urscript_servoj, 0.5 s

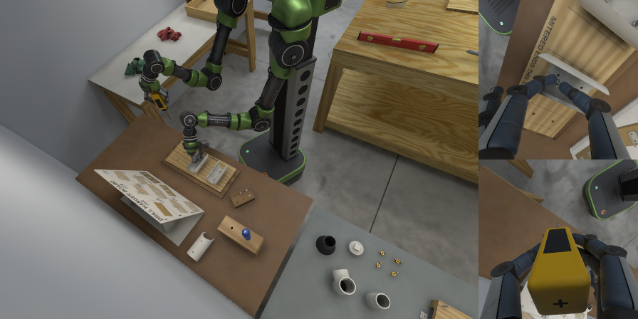R joints -13 28 114 -23 -107 -158, 587 -150 1094, -1 0 -100, -92 39 1, 35, tips 0 -26 144, 12 26 146, -12 27 146. L joints -17 13 102 -37 -97 -121, 551 144 913, 0 0 -100, 60 80 0, 42, tips 0 10 145, 12 -10 147, -12 -89 139. Torso joints 642. Base. Camera 565 839 1907, -16 -49 -86, -87 49 -11
servoj([-0.2203, 0.4941, 1.9870, -0.4008, -1.8674, -2.7610]) # right
rq_move(184) # right
set_thumb([0.000, -0.026, 0.144]) # right
set_index([0.012, 0.026, 0.146]) # right
set_middle([-0.012, 0.027, 0.146]) # right
servoj([-0.3016, 0.2220, 1.7869, -0.6539, -1.6973, -2.1054]) # left
rq_move(170) # left
set_thumb([0.000, 0.010, 0.145]) # left
set_index([0.012, -0.010, 0.147]) # left
set_middle([-0.012, -0.089, 0.139]) # left
set_torso([0.642])
set_base([0.000, 0.000, 0.0000])

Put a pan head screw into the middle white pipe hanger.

servoj([-0.2204, 0.4956, 1.9884, -0.4013, -1.8698, -2.7621]) # right
rq_move(214) # right
set_thumb([0.000, 0.006, 0.131]) # right
set_index([0.012, -0.004, 0.132]) # right
set_middle([-0.012, 0.000, 0.137]) # right
servoj([-0.2633, 0.2392, 1.7398, -0.5781, -1.7066, -2.1213]) # left
rq_move(174) # left
set_thumb([0.000, 0.009, 0.146]) # left
set_index([0.012, -0.008, 0.147]) # left
set_base([0.000, 0.000, -0.0004])
